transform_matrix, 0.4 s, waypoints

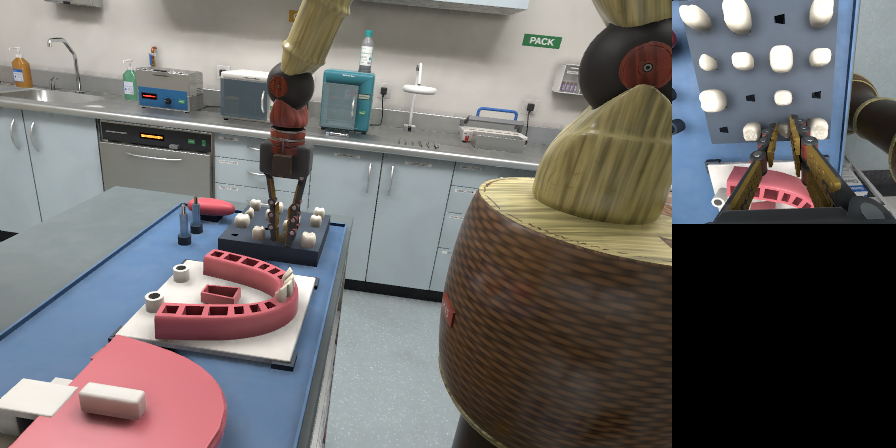R 485 -207 60, 0 0 -100, -99 11 0, 19. Base. Camera 415 565 404, -4 -92 -38, -100 0 10
matrix: -0.113 -0.994 -0.002 0.485 -0.994 0.113 0.004 -0.207 -0.004 0.002 -1.000 0.060; gripper: 0.019
base: 0.000 0.000 0.000

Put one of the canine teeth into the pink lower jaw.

matrix: -0.026 -1.000 0.001 0.485 -1.000 0.026 0.004 -0.201 -0.004 -0.001 -1.000 0.120; gripper: 0.000
